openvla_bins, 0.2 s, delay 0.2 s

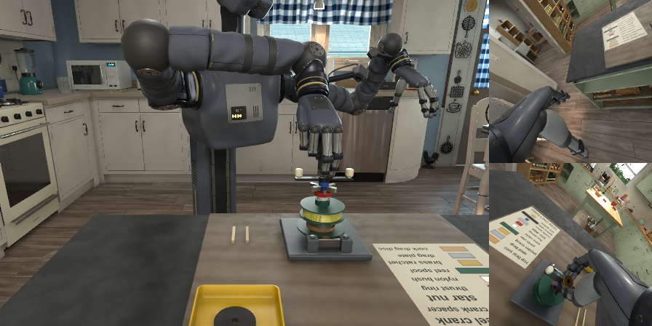R 152 8 624, 1 96 28, 4 28 -96, 19, tips 14 29 124, 23 63 125, 6 63 125, -10 42 56, -22 42 51. L 498 -156 1000, 0 96 28, -51 -24 83, 96, tips 15 12 123, 21 -106 124, 4 -106 125, -13 -107 122, -28 -104 102. Base. Camera 344, 0 -96 -28

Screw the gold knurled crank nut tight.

127 128 127 128 214 154 11 128 128 128 128 128 128 128 128 128 127 129 127 128 128 128 128 128 128 128 128 128 255 128 128 128 128 128 128 128 128 128 128 128 128 128 128 128 128 128 128
